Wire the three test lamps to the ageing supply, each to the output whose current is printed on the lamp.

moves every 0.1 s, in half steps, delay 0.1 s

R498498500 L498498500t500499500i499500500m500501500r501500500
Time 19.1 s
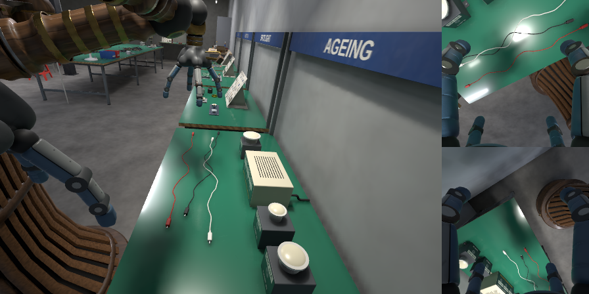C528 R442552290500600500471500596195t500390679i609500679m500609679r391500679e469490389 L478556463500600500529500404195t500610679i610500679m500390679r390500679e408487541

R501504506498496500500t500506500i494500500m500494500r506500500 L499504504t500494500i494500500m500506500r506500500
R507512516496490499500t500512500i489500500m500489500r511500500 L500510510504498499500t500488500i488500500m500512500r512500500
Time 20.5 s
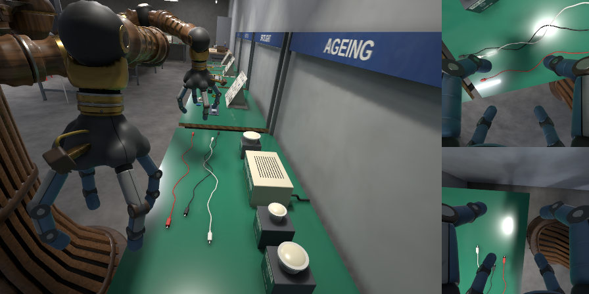C528 R460574317500597476420514558122t500425679i566500679m500566679r434500679e441518435 L483577481502597523539520410120t500575679i565500679m500435679r435500679e411490540

R527534543490472506500t500510500i488500500m500488500r512500500e442558546 L507530524511494496500t500490500i488500500m500512500r512500500e507506496
R527534541490474506500t500511500i487500500m500487500r513500500 L506532526511496496500t500488500i488500500m500512500r512500500e509512496
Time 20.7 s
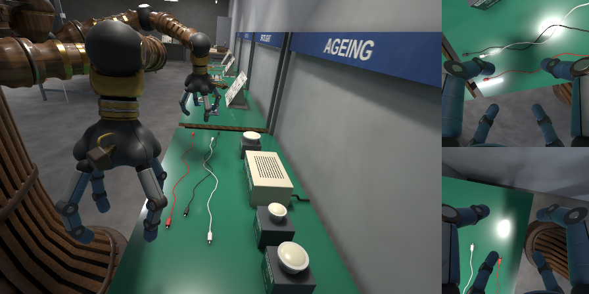C528 R463578322500596472414514549109t500430679i559500679m500559679r441500679e434524440 L484581485503596527542523412107t500569679i557500679m500443679r443500679e411491539

R527534541490474508500t500512500i487500500m500487500r513500500 L506532526511496496500t500488500i487500500m500513500r513500500e512516494
R527534543490472508500t500512500i487500500m500487500r513500500 L509530525512496494500t500488500i487500500m500513500r513500500e512516494
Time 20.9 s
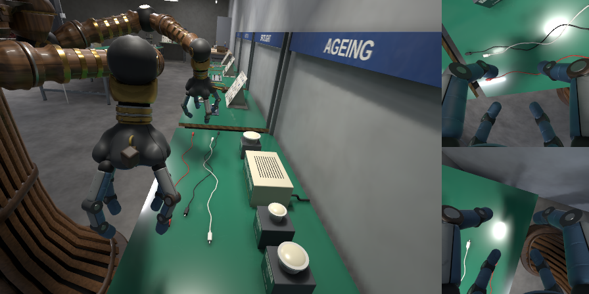C528 R467582327500595468409513539093t500438679i551500679m500551679r449500679e428529444 L485584488503595531543526414091t500561679i550500679m500450679r450500679e412492539

R527534541490472508500t500513500i487500500m500487500r513500500 L507530524512496494500t500487500i487500500m500513500r513500500
R527534541490474510500t500513499i487500499m500487499r513500499 L507530524511496496500t500487500i487500500m500513500r513500500
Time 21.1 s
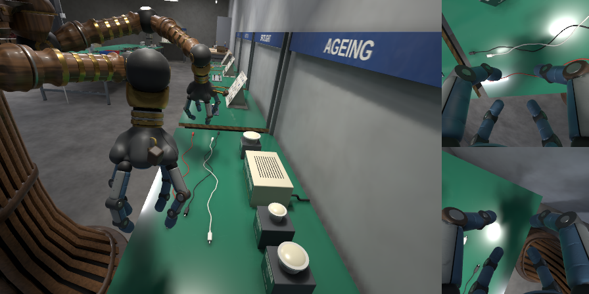C528 R470586332500593464405511529078t500446679i543500679m500543679r457500679e421535447 L486588491505594535545529416076t500553679i542500679m500458679r458500679e413493538

R527534541490474510500t500513499i487500499m500487499r513500499 L507532524511496496500t500487500i487500500m500513500r513500500
R527536541491474510500t500513500i493500500m500494500r506500500 L506532526511496496500t500487500i494500500m500506500r506500500
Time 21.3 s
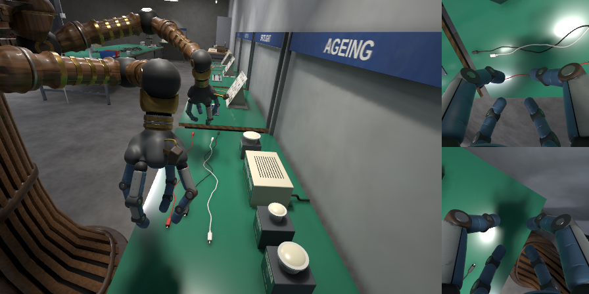C528 R473590336500592460402508519062t500454679i536500679m500536679r464500679e415539450 L487592494505592539547532418060t500545679i535500680m500465680r465500679e414495538

R527536541491474510500t500512500i495500500m500495500r505500500 L507530524511496496500t500487499i494500499m500506499r506500499
R527534541489474512500t500512500i496500500m500496500r504500500 L507530524511496496500t500493499i497500499m500503499r503500499
